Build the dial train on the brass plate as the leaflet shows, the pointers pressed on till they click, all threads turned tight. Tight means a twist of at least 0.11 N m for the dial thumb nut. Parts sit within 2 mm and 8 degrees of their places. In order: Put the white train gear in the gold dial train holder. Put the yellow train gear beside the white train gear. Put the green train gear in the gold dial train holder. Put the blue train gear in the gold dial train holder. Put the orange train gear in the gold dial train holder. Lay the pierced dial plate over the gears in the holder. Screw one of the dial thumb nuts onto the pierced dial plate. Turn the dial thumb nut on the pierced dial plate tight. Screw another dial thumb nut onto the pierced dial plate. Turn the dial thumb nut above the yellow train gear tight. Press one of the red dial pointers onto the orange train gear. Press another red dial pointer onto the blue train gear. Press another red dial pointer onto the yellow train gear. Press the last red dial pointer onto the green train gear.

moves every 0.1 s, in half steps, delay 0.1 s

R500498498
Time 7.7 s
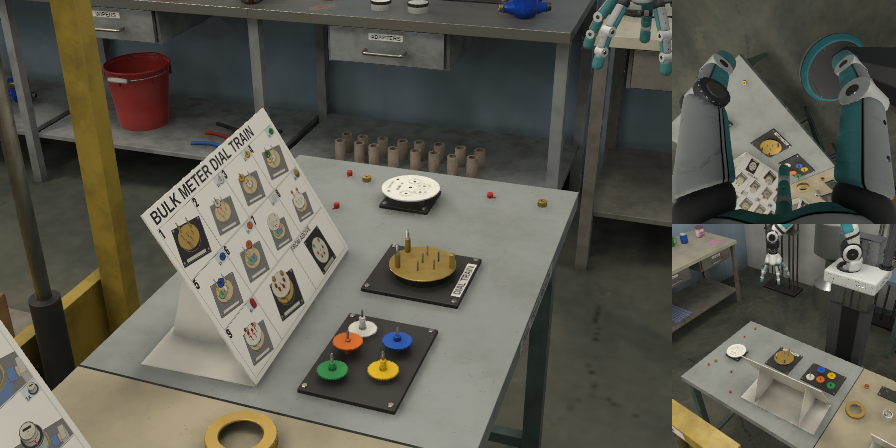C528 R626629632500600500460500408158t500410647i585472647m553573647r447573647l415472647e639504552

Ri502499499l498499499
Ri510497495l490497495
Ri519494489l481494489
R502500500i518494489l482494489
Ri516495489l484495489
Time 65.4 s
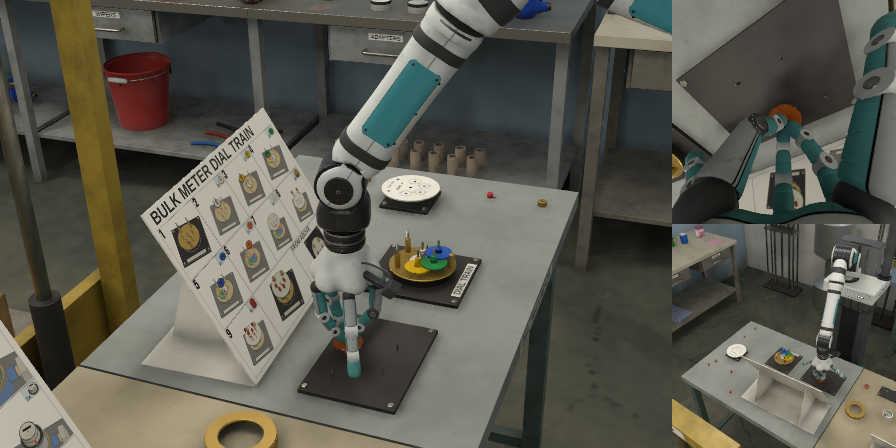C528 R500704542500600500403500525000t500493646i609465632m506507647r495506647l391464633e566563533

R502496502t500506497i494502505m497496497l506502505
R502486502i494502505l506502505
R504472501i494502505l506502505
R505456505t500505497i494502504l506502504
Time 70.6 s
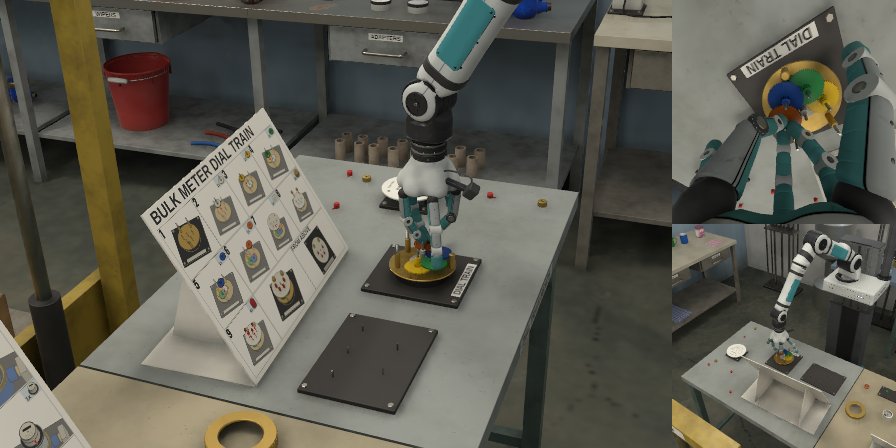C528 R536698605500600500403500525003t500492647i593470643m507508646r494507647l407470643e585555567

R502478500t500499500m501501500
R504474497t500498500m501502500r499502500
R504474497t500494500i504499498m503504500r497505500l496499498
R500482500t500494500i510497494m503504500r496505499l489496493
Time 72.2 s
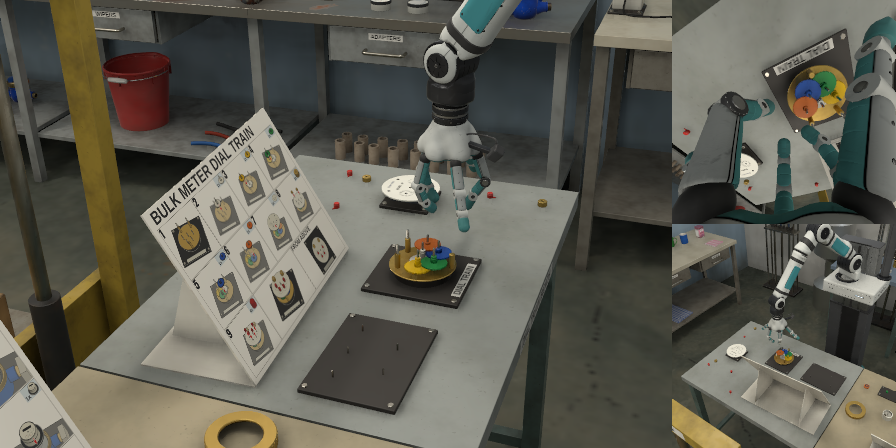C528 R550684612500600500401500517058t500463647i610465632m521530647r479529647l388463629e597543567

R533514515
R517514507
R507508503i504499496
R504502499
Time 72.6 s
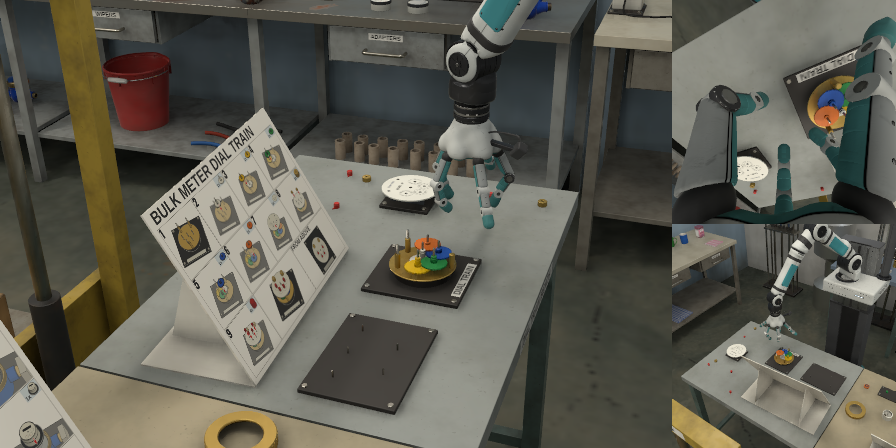C528 R555687614500600500401500515069t500458647i609465633m525534647r475534647l388463629e598544569

hold
Ri504498496
hold
B505495500
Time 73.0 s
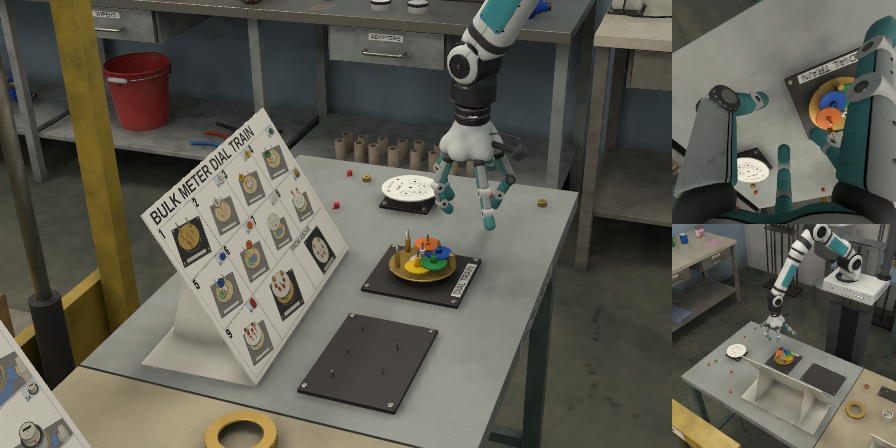C528 R555687614500600500401500515069t500458647i611464631m525535647r475534647l388463629e598544569

B513486500
B522477500
B530469500
B537462500
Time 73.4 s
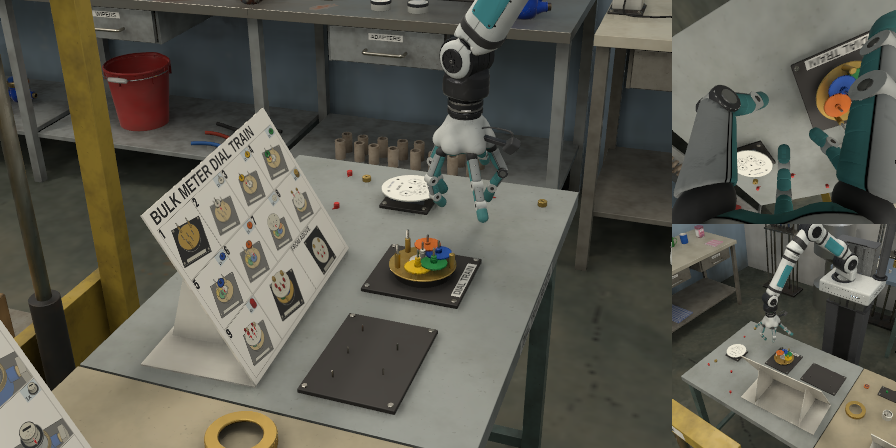C528 R550687628500600500401500515069t500458647i612463630m525535647r475534647l388463629e594544581

B542457500
B544455499
B543455499
B541457500
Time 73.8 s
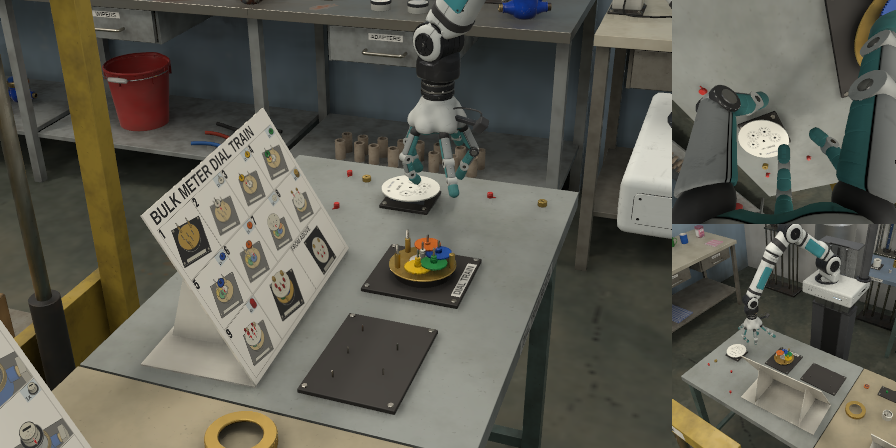C528 R541688651500600500401500516069t500458647i612463630m525535647r475534647l388463629e585544606

B537461500
B531468500
B523476500
B514485500
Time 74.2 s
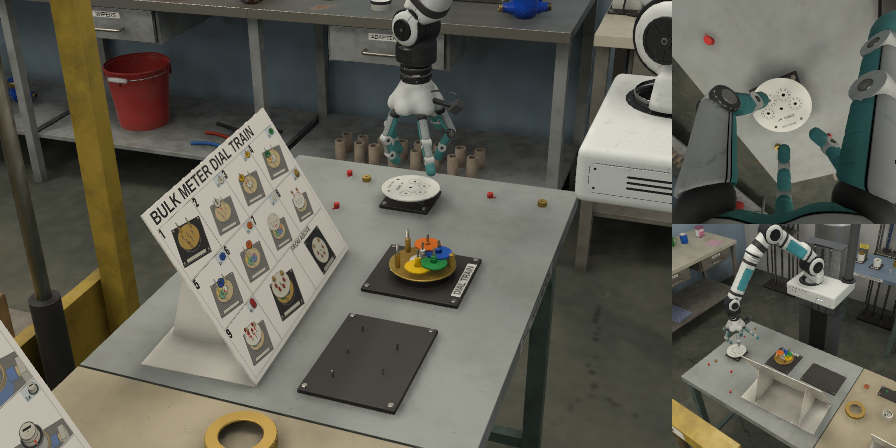C528 R535688670500600500401500516069t500458647i612463630m525535647r475534647l388463629e578544624

B506494500
hold
hold
hold
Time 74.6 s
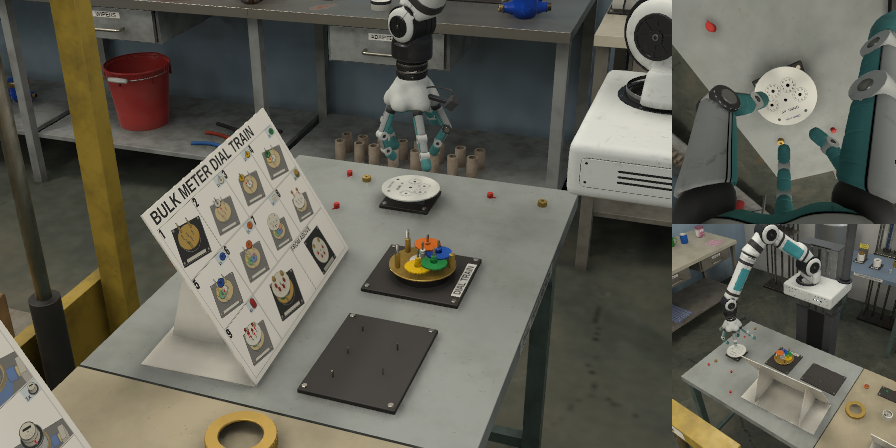C528 R534687671500600500401500516069t500458647i612463630m525535647r475534647l388463629e577544626

hold
R500502502
R500504500
R500512498
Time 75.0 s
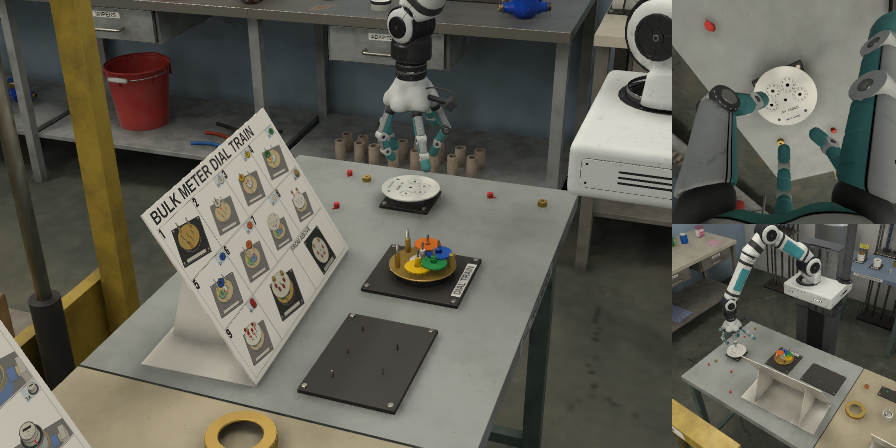C528 R534688672500600500401500516069t500458647i612463630m525535647r475534647l388463629e577544627

R500518498
R500518500i501500499
R502514500
R502508500
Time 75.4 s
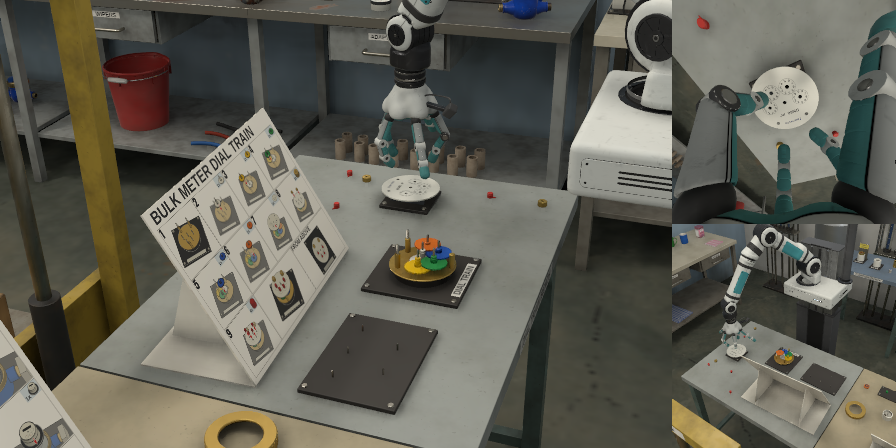C528 R533692672500600500401500516069t500458647i611464631m525535647r475534647l388463629e575547628

hold
R502498500
R502498498500498500500
hold
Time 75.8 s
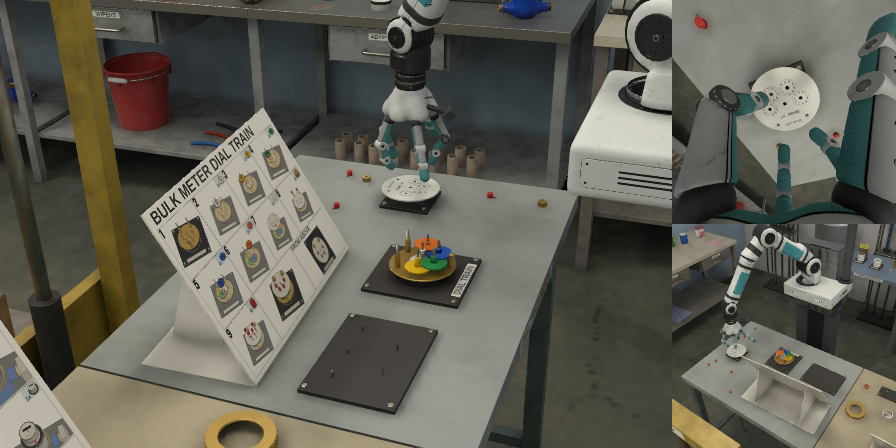C528 R533692672500600500401500515069t500458647i611464631m525535647r475534647l388463629e575547628

R502498500
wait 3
Rt500493502i499500501m504505502r496505502l503501503
Rt500478504i490503508m513518504r487518504l512504510
Rt500462502i480506513m519527502r481527502l521507514
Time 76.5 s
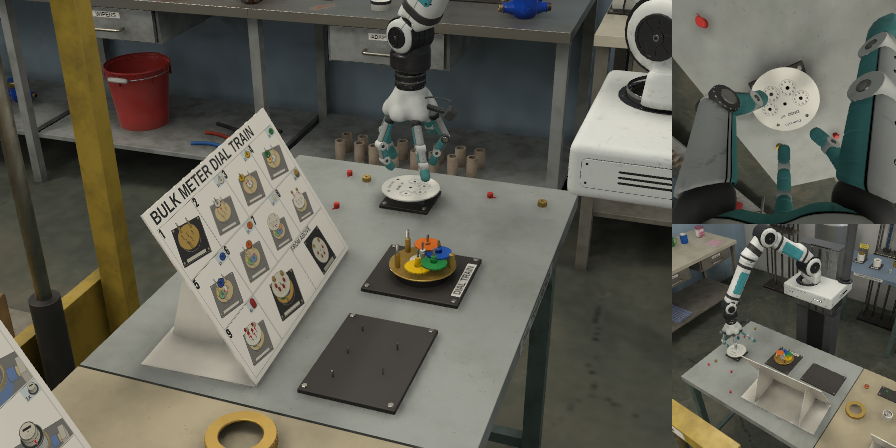C528 R533692672500600500401500515096t500443650i606465635m533545650r467545650l394465635e575547628

Rt500462498i477507514m523532498r477532498l523508514
Rt500476496m517523496r483523496l517506509
Rt500487497i492503504
Rt500494498
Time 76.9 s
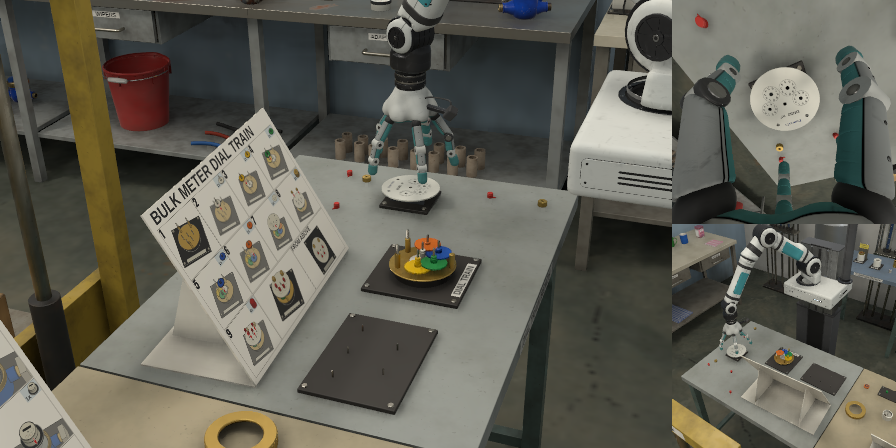C528 R533692672500600500401500515158t500412647i587471646m552571647r448571647l413472646e575547628

hold
R502502498t500506500i497501500m499499500r501499500l502500500
R503516495t500511500i494502500m497496500r503496500l505501500
R503532493t500512500i492503500m495493500r505493500l508502500
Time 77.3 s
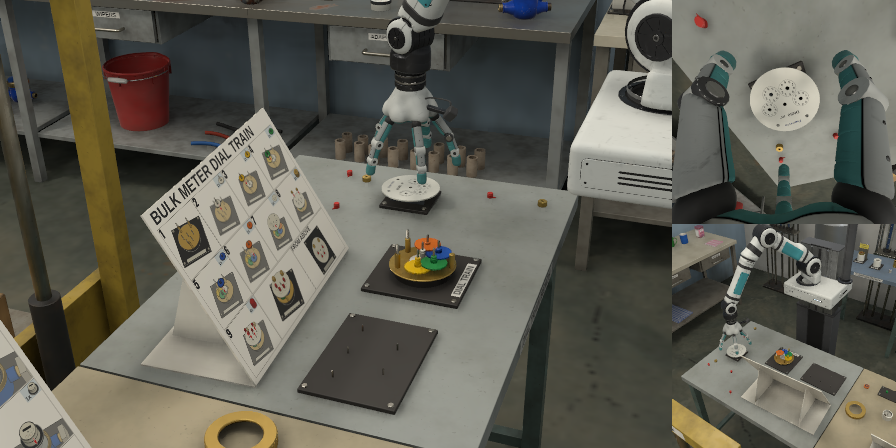C528 R534694671500600500401500515157t500415647i583473647m551571647r449571647l417473647e575548629

R501544496t500509500i491503500m494492500r506492500l510503500
R502550498t500507500i490503500m494492500r506492500l510503500
R502544500t500505500i490503500m494492500r506492500l510504500
R502532500t500504500i496501500m498497500r502497500l504502500
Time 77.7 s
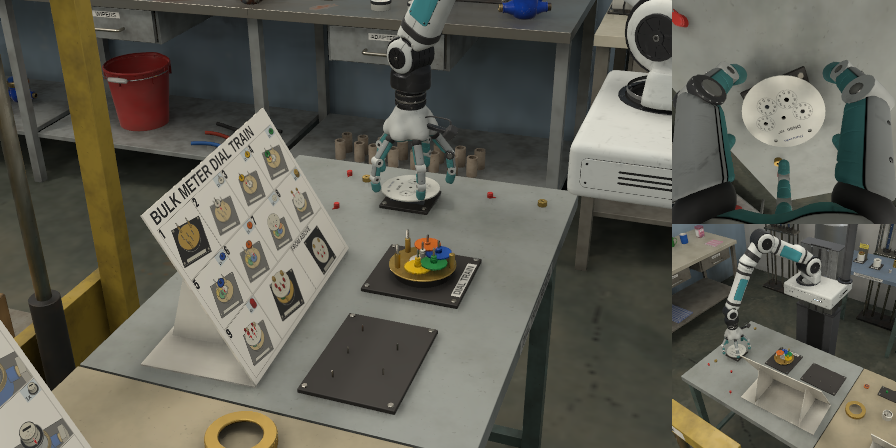C528 R534705671500600500401500515131t500427647i570477647m543559647r457559647l430477647e571555632

R502520500t500504500i496501500m498497500r502497500l504502500
R502510500t500496500i497501500m498497500r502497500l504501500
R502502500t500504501i485505500m491487500r510487500l516505500
Rt500499500i499500500m500500499r501499500l501500500
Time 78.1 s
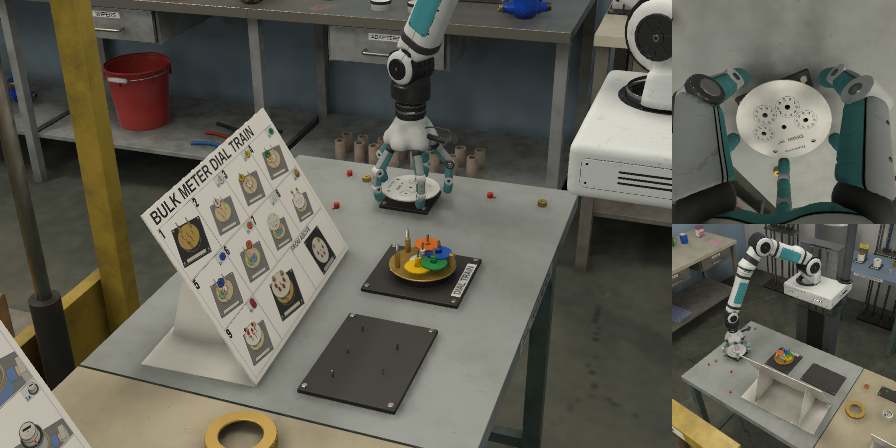C528 R534707671500600500401500515124t500427647i565479647m540555647r460555647l436479647e570557633

Rt500502500i501500500m500501500r499501500l498499500
Rt500500499i506498499m503505499r496506499l493498499
Ri499500499m499499499r501499499l501501499
Rt500504500i496501500m498496500r502497500l504501500
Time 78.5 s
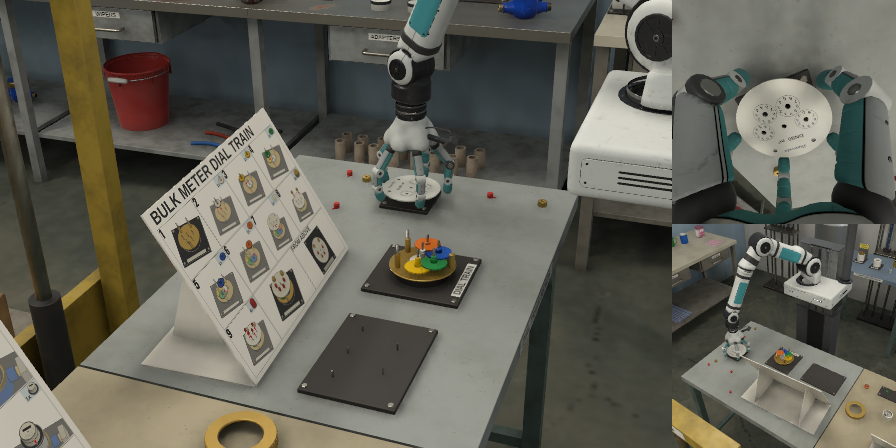C528 R534707671500600500401500515124t500429647i566478647m541556646r459556647l434479646e570557633

Rt500507500i495502500m497495500r503496500l505502500
Rt500504500m498497501
Rt500504500i496502500m497496500r503496500l504501500
Rt500500499i498501500m499500500r501498500l502500500
Rt500499500m499499500r501499500
Rt500502500i494502500m497496500r503496500l506502500
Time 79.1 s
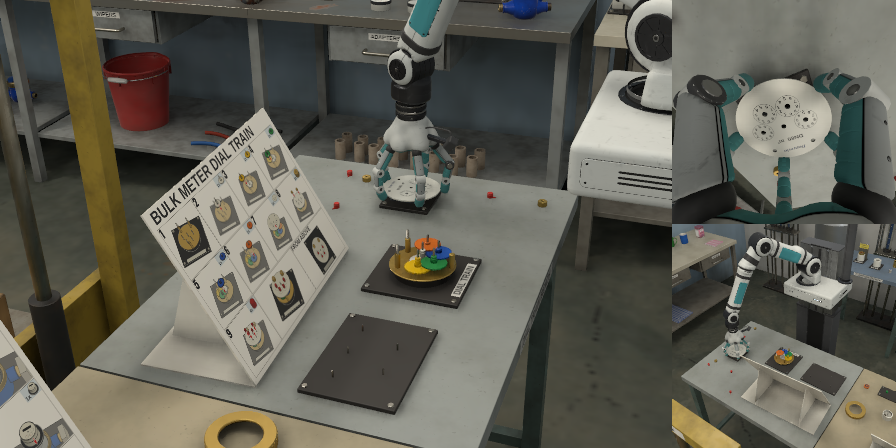C528 R534707671500600500401500515113t500434647i561480646m537552647r462551647l439480646e570557633

hold
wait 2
R502488500
R501474496
R501458484
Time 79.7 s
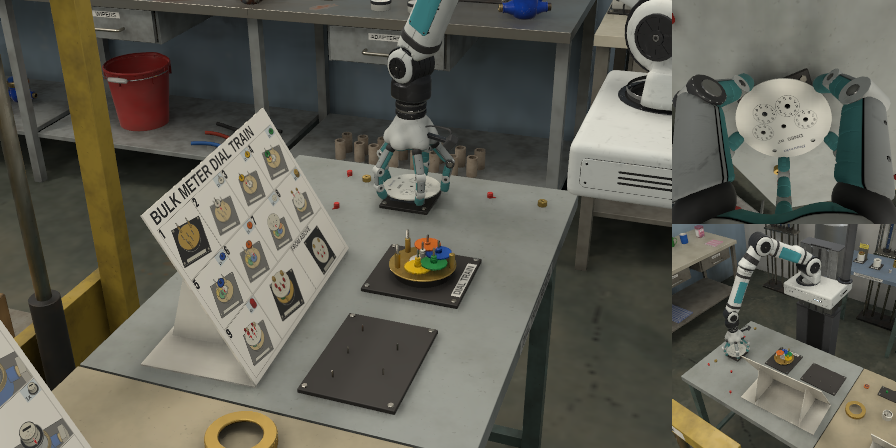C528 R534705671500600500401500515113t500434647i561480646m537552647r462551647l439480646e571555632

R501450467
R500452445
R500458423
R501468413
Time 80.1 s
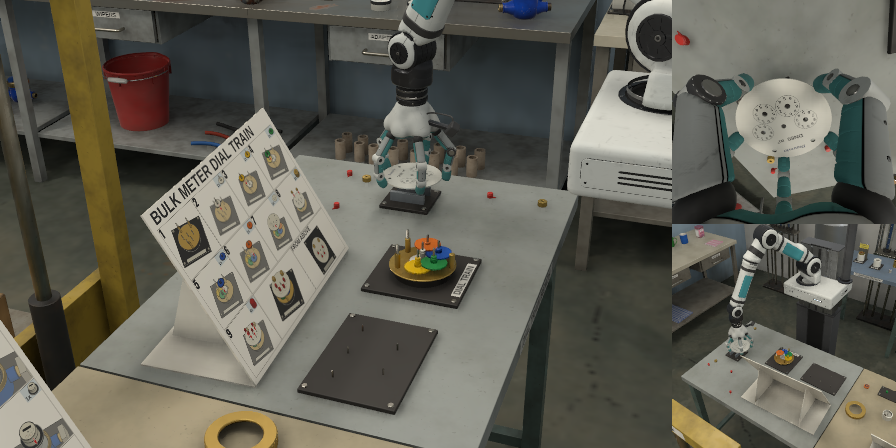C528 R533694657500600500401500515113t500434647i561480646m537552647r462551647l439480646e573545624

R502474409
R502482409
R502484409
R502488407
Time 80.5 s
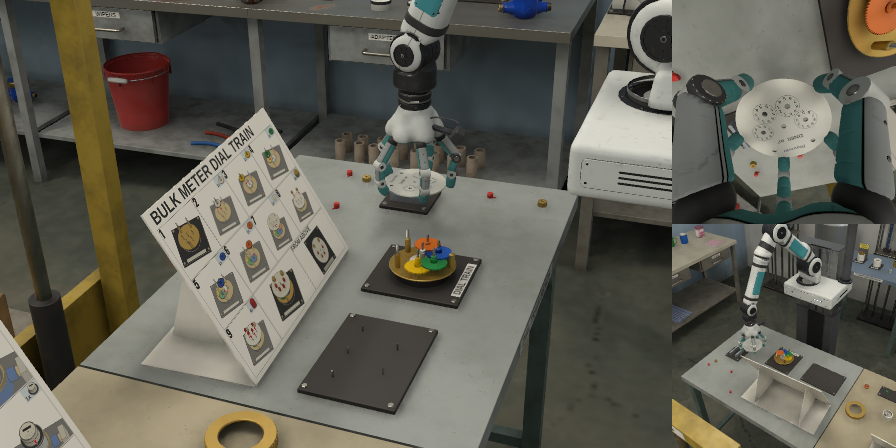C528 R533691640500600500401500515113t500434647i561480646m537551647r463551647l439480646e573538613

R502492407
R502494407i495502500
R502496409
R502500409
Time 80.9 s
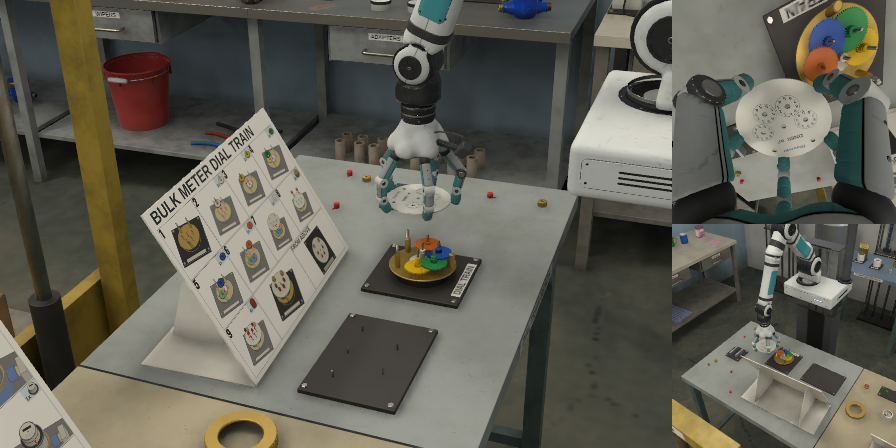C528 R533690619500600501401500515113t500434647i561480646m537552647r463551647l439480646e572534602

R502504411
R501506419
R501510431
R501514455
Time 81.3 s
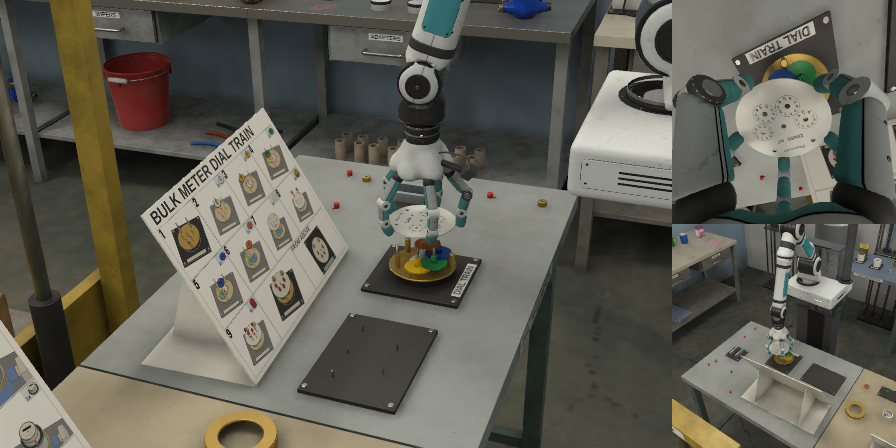C528 R533691601500600501401500515113t500435647i561480646m537552647r463551647l439480646e569534592

R503516477
R503512491
hold
hold
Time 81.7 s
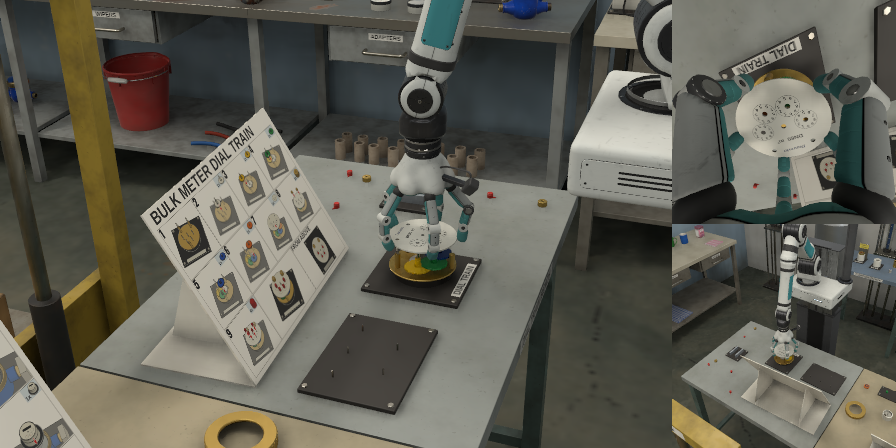C528 R533694598500600500401500515113t500435647i561480646m537551647r463551647l439480646e567536591

hold
Rm497497500
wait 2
R502502502
R502506502500498500500
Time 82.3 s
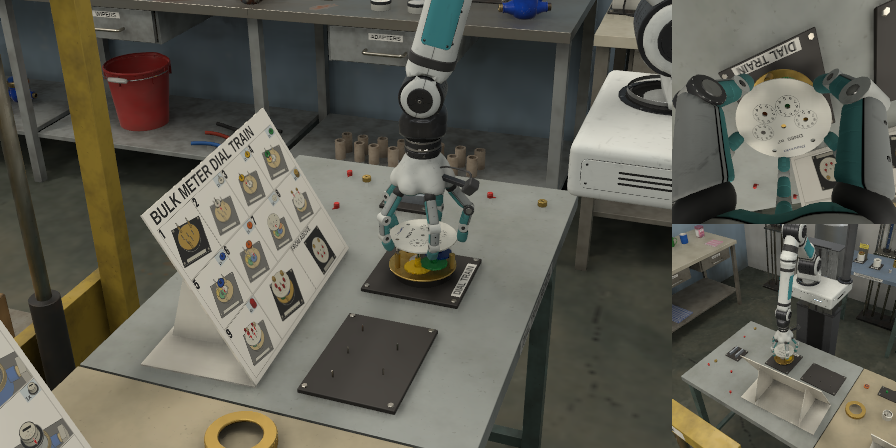C528 R533694598500600500401500515113t500435647i561480646m537552647r462551647l439480646e566536591

R502508502
R502510502
R502510502
R502508502
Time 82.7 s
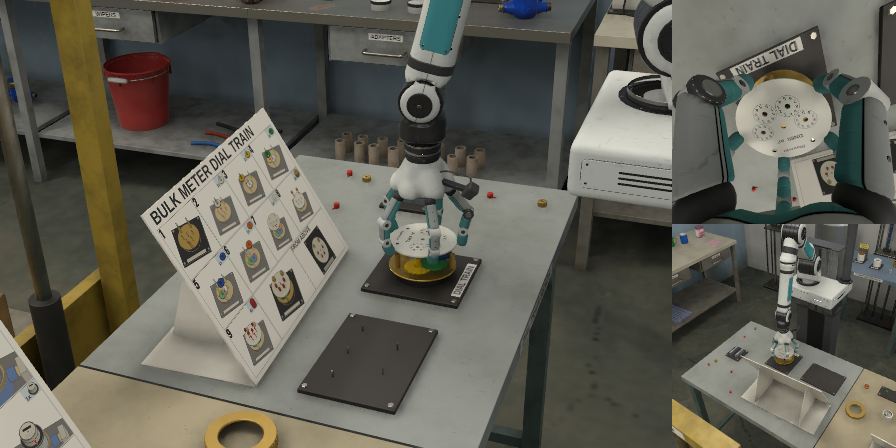C528 R533697598500600500401500514113t500435647i561480646m537552647r462551647l439480646e565537592

R502508500m497496500
R502508500
R502510502
R502510502
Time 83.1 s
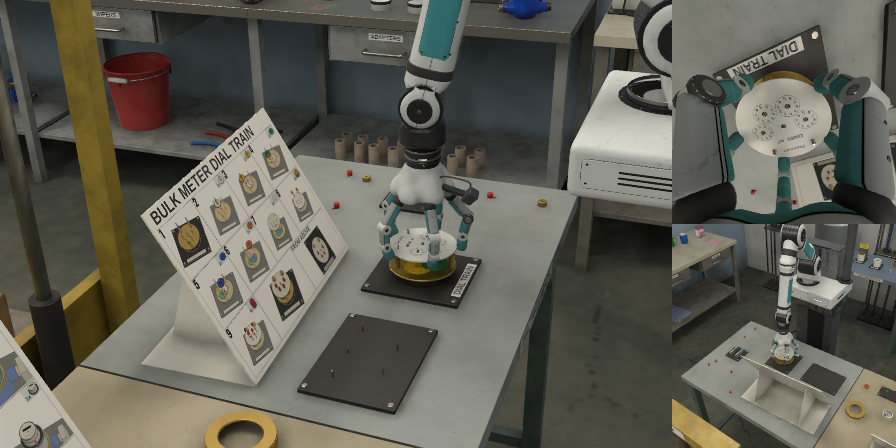C528 R533699598500600500401500514113t500435647i561480646m537552647r462551647l439480646e563539592

R502508502
hold
hold
hold
hold
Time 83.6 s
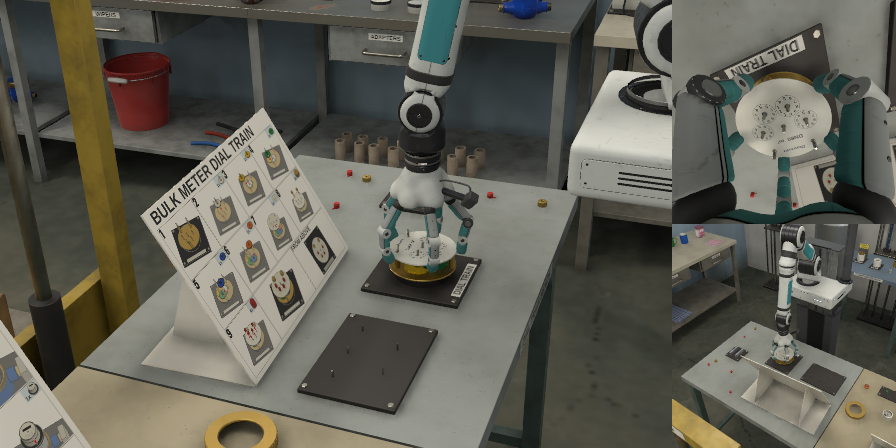C528 R533700598500600500401500514113t500435647i561480646m537552647r463551647l439480646e562540592

hold
R504500501
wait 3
Rt500501500i498501500m499498500r501498500l502501500
R502498502t500499500i501500500m500501500r500501500l499500500
hold
R502496502t500499500m500501500r499501500
R502488500t500499500i501500500m501501500r499501500l499500500
R502482500t500498500i502499500m501501500r499501500l498499500
R502478502t500495500i505498500m504505500r497505500l494498500
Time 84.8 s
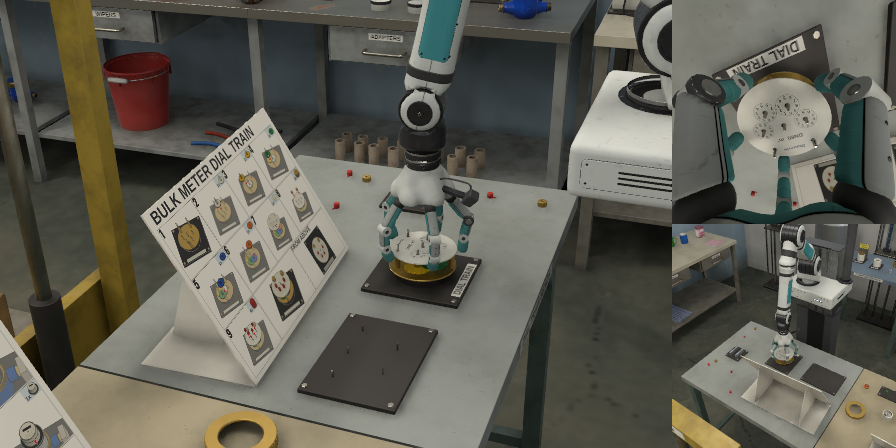C528 R533698598500600500401500514117t500432647i563480646m539553646r461553647l437480646e563539592

R502478502t500495500i506498500m504505500r496505500l494498500
R502486502
hold
hold
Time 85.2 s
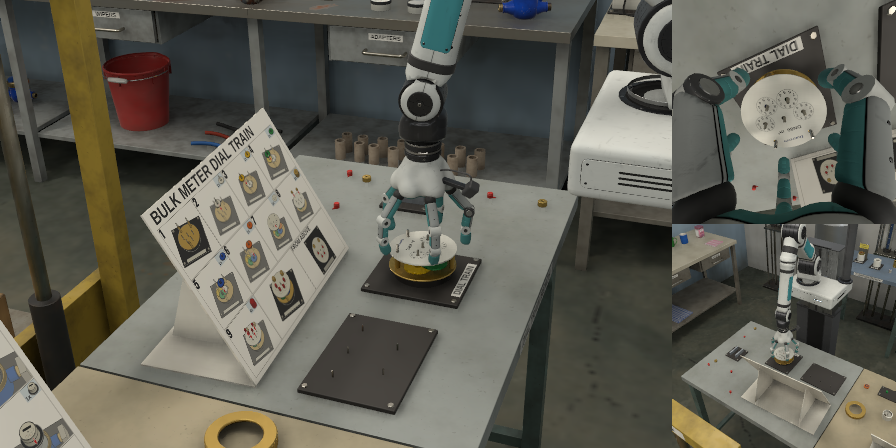C528 R533696599500600500401500514127t500428647i568478647m542558647r458558647l432478646e566537591

hold
R504486501t500504500i498501500m499498500r501499500l502501500
R503476506t500508500i495502500m497496500r503496500l506502500
R497474523500496500500t500511500i491503500m495493500r505493500l509503500
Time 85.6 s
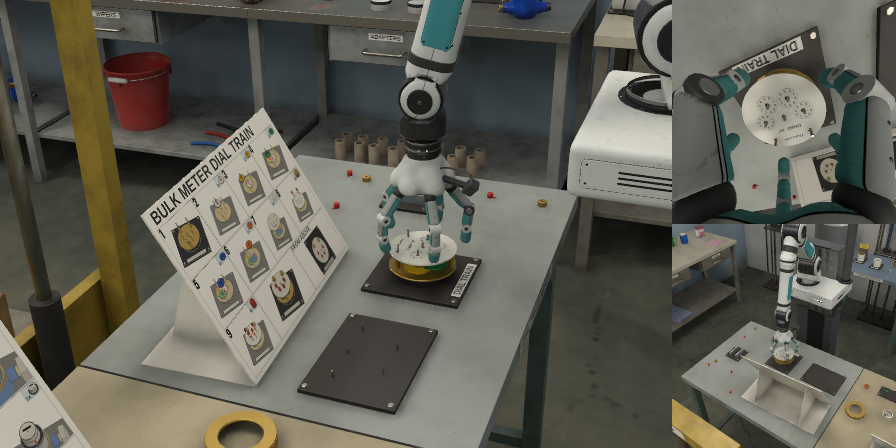C528 R533693599500600500401500513120t500434647i565479646m540555646r459556647l435479646e568535591

R493478546500494500500t500510500i490503500m494491500r507491500l510503500
R486482569500492500500i489503500m493491500r507491500l511503500
R483486584500488500500t500504500i489503500m493491500r507491500l511503500
R484490594500486500500t500503500i489504500m493491500r507490500l511504500
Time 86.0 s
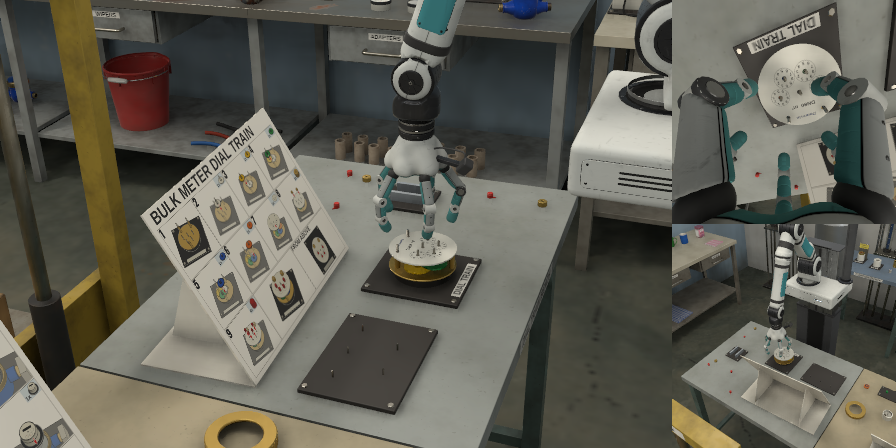C528 R530689612500600500400500507099t500442647i554482646m534546646r466546647l446482646e570534598

R483494598500484500500t500505500i489504500m493490500r507490500l511504500
R481496600500480502500t500507500i489504500m493490500r507490500l511504500
R481498600502480502500t500509500i489503500m493490500r507491500l511504500
R483500598502480500500t500510500i489503500m493491500r507491500l511504500
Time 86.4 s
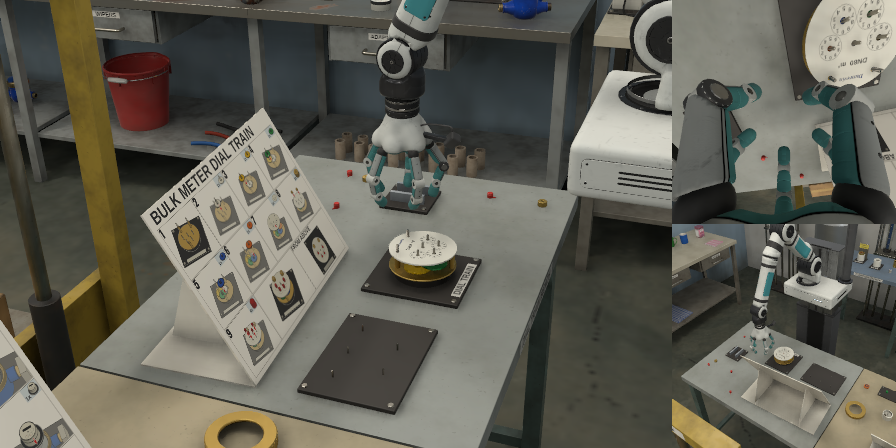C528 R526689634500600499400500493076t500449647i542487647m525535647r475535647l459487646e571538609

R481500598502478500500t500511500i489503500m493491500r507490500l511503500
R481500600502478500500t500511500i489504500m493490500r507490500l511503500
R481502598500478500500t500511500i489504500m493490500r507490500l511503500
R481504598500478502500t500511500i490504500m494491500r503496500l510503500
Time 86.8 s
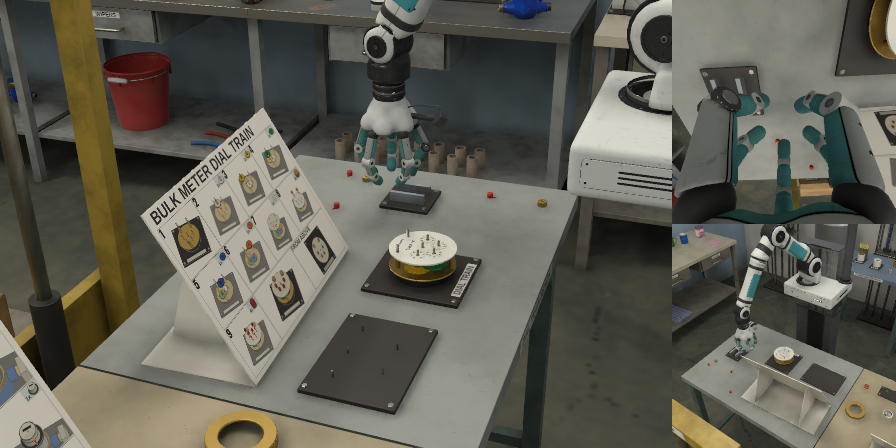C528 R521689655500600499403500477048t500463647i529491647m517524647r483524647l472491647e570545619

R481506598502480502500t500511500i495502500m497496500r503496500l505502500
R481506598502482500500t500511500i496501500m498497500r503496500l504501500
R481508596502482500500t500505498i491502497m495493497r506491497l508503497
R482510594502484502500t500501500i498500500m499499500r501499500l501501500
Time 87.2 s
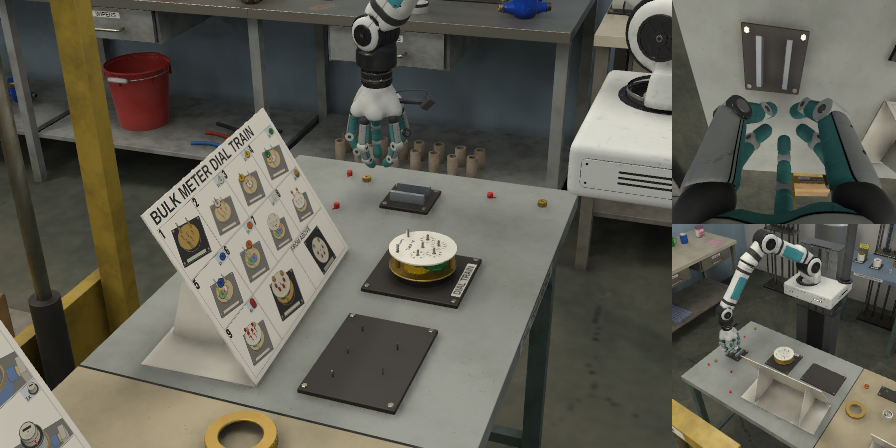C528 R517691677501600499407500463031t500475646i522493646m513518646r487518647l479493646e568555629

R484512590500486502500t500502500r500501500
R485514575500488500500t500507498i493502497m496494497r504494497l507502497
R489516560502492500500t500501500i501500500m501501500r499501500l499499500
R494518537t500501500i500501500m500500499r500499500l501500500
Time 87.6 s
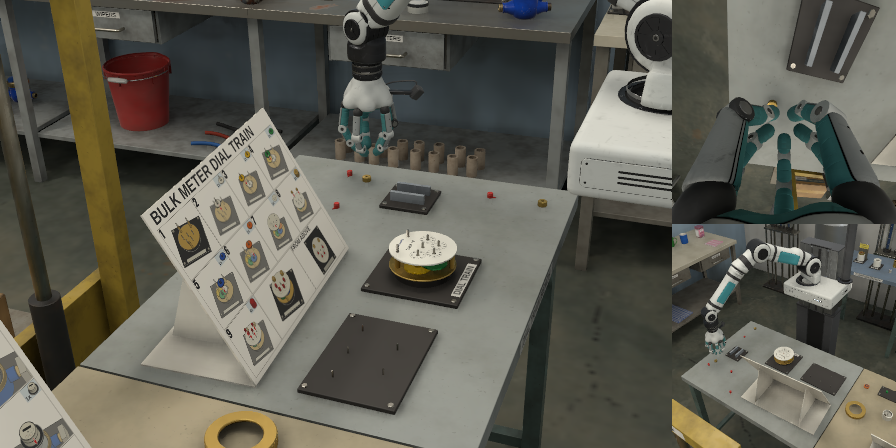C528 R513695694501600499411500455022t500479645i517494645m511514645r489515645l483495645e567567637

R499516518t500498502i505499502m503504502r497504502l495498502
R499510506
hold
hold
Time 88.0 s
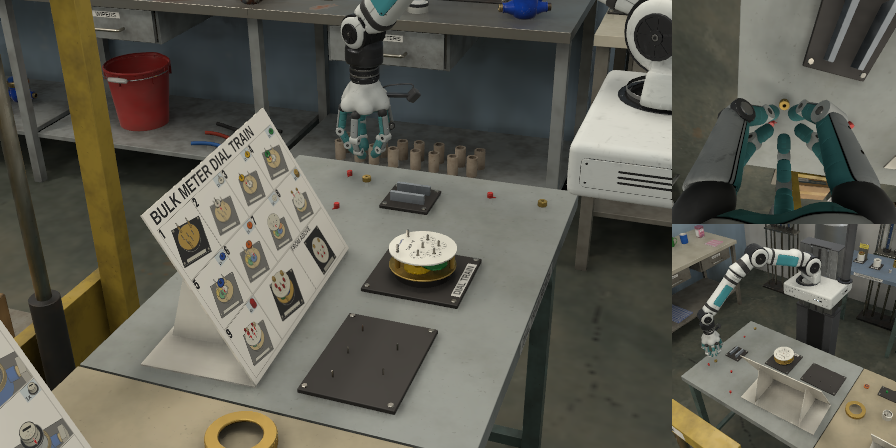C528 R512697697500600500411500455029t500477647i521493647m513518647r487518647l479493646e567570639

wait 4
R502498498
R501498496
hold
hold
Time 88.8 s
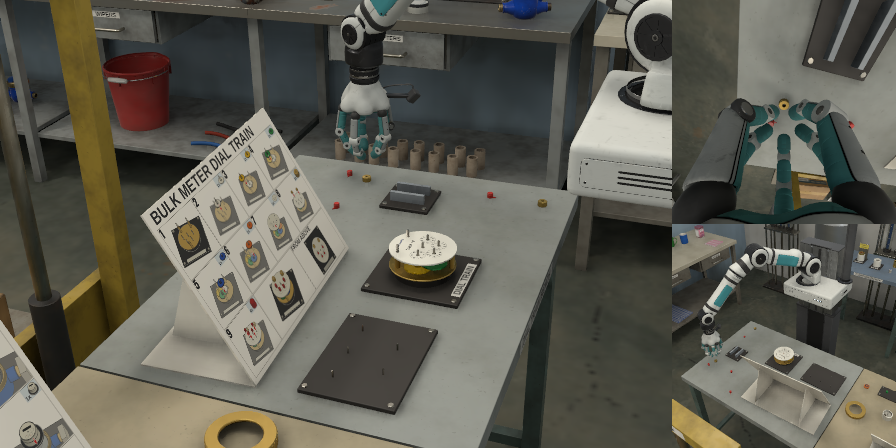C528 R512697696500600500411500455030t500477647i521493647m513518647r486518647l478493646e567570639

hold
R502514500
R502532498
R502546498
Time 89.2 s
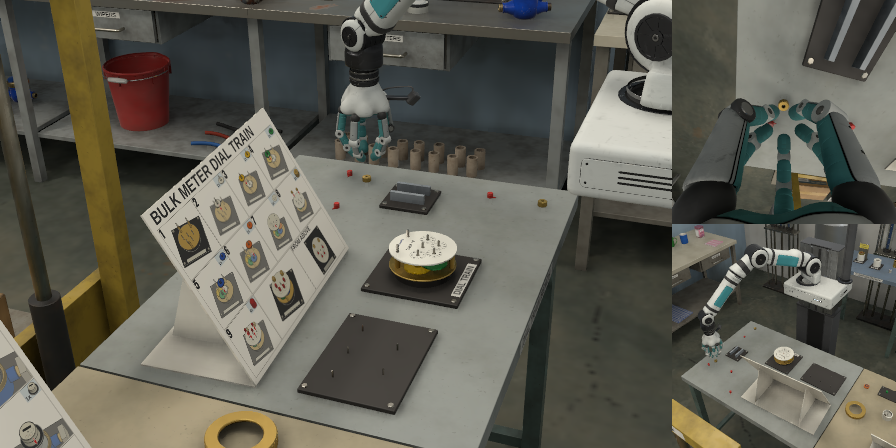C528 R512702696500600500411500455030t500477647i521493647m513518647r486518647l478493646e566572639

R502548498
R502542498
R502532500
R502520500
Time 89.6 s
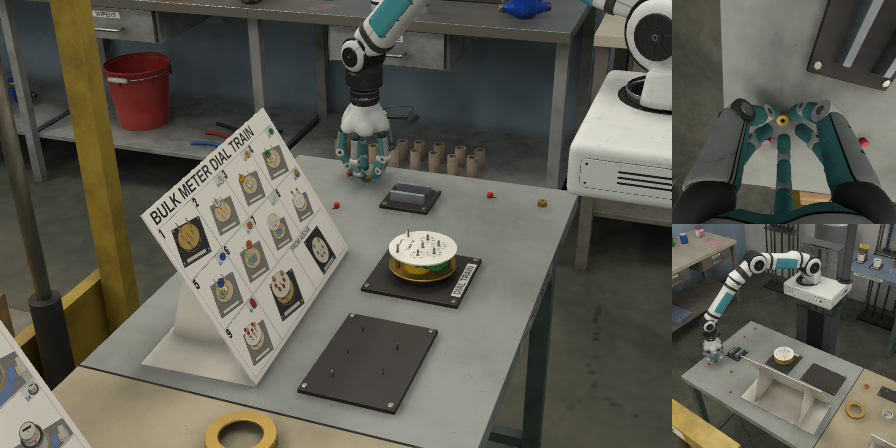C528 R512710696500600500411500455030t500477647i521493647m513518647r486518647l478493647e564579641

R502510498
R500502498
hold
R502498500
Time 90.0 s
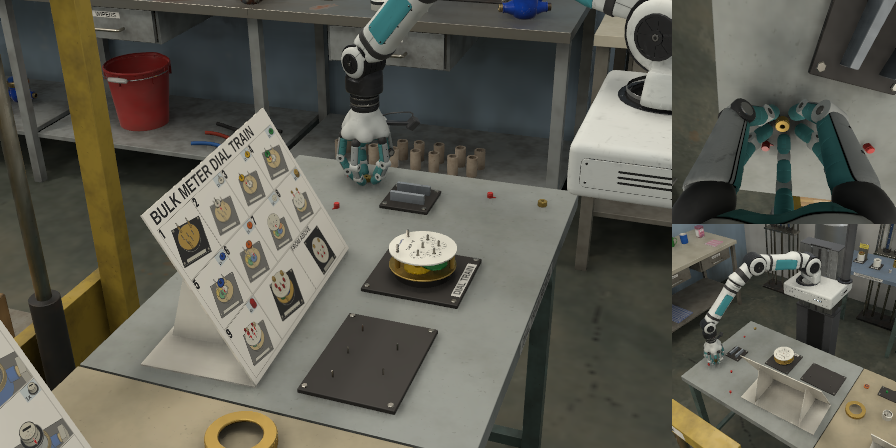C528 R512712696500600500411500455030t500477647i521493647m513518647r486518647l478493647e564580641

hold
Rt500503499i498500500m499499500r501499500l501501500
Rt500506499i495501500m497496500r503496500l505502500
Rt500509500i492502500m495493500r505493500l508503500
Rt500510500i490503500m494491500r507491500l510503500
Rt500505500i495502500m496495500r503495500l505502500
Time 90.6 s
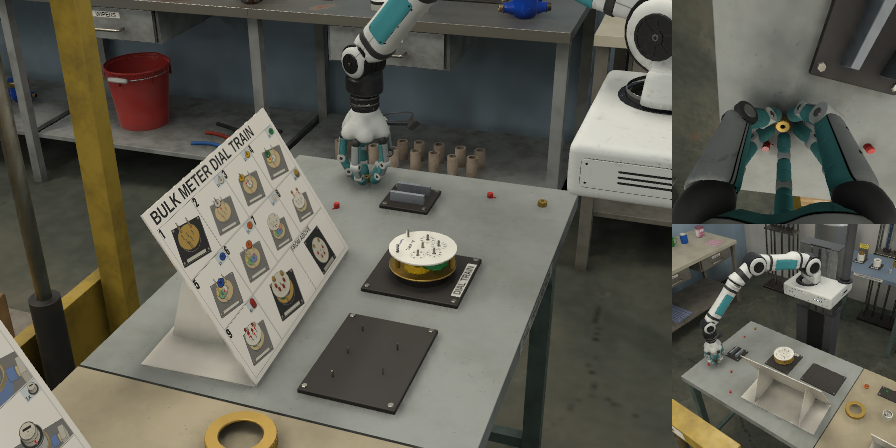C528 R512712696500600500411500455018t500484647i516494647m510514647r490514647l483495647e564580641

Rt500501499i497501499m499498499r501498499l502500499
R502500498500498500500t500504497i495502496m496495495r504494495l506502496
Rt500507496i492503495m494492494r506492494l509503494
Rm494493495
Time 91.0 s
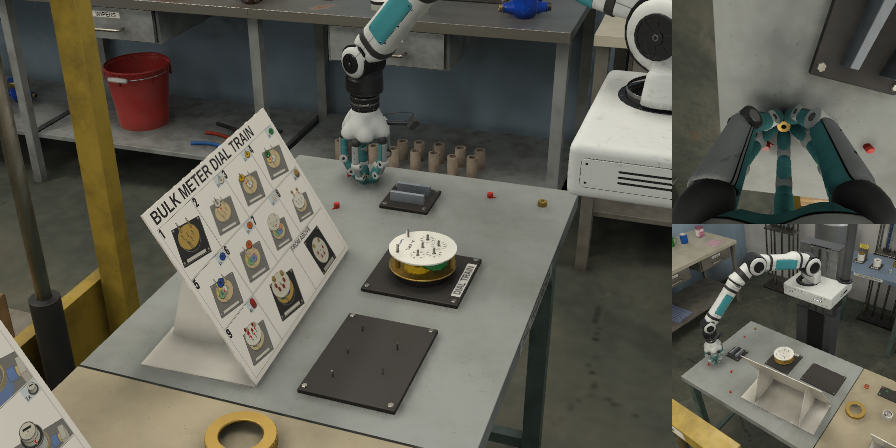C528 R512712696500600500411500454014t500486647i514495647m509512647r491512647l485495647e564580641

Ri493502496r505493496l508503496
Rt500506497l507503496
hold
Rm495493496
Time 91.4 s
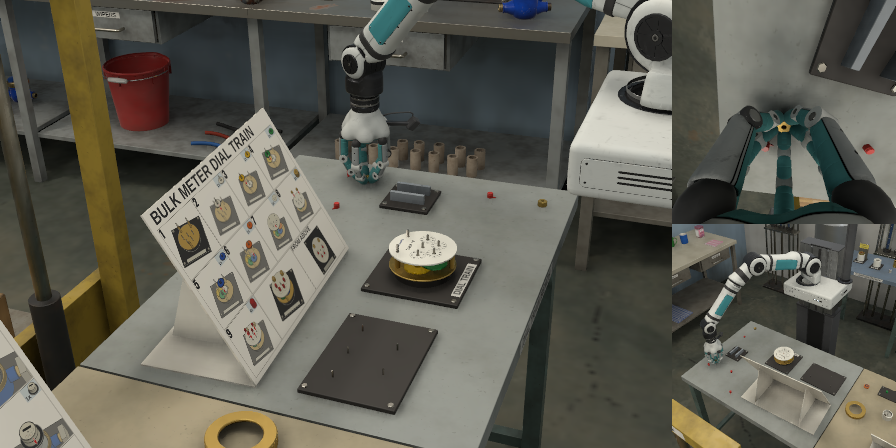C528 R512712696500600500411500454014t500486647i513495646m509512647r491513647l486495647e564580641

hold
hold
R502486500
R504472497
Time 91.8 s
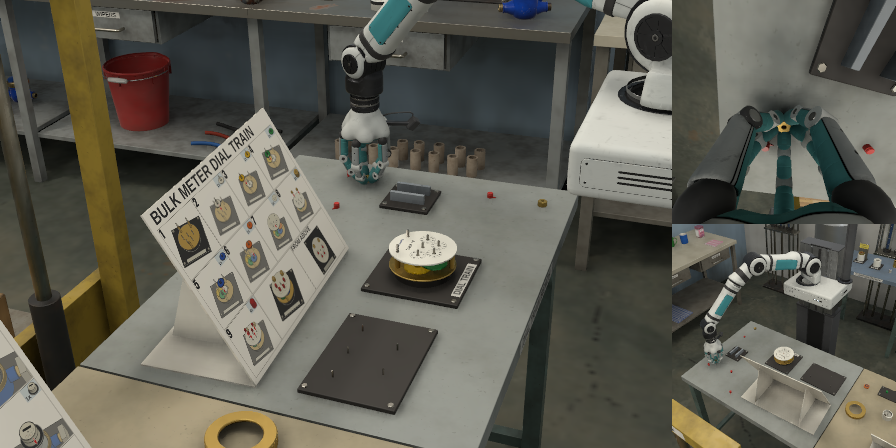C528 R512710696500600500411500454014t500486647i513495646m509512647r491513647l486495646e564580641

R504458487500490500500
R506448473500478500500
R510444448500464500500i494503497r504492495
R515448425500452500500
